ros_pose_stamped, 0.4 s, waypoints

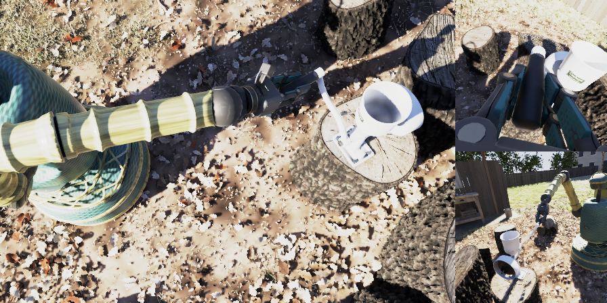R 903 87 864, 68 53 -51, 62 -78 0, 28. Camera 863 -354 1689, -12 29 -95, 99 14 -9
pose: {position: {x: 0.9026, y: 0.0866, z: 0.8637}, orientation: {x: -0.820, y: -0.287, z: -0.469, w: 0.161}}
gripper: {position: 0.0285}

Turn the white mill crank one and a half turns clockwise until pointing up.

pose: {position: {x: 0.9700, y: 0.0031, z: 0.9168}, orientation: {x: -0.817, y: -0.283, z: -0.477, w: 0.160}}
gripper: {position: 0.0005}
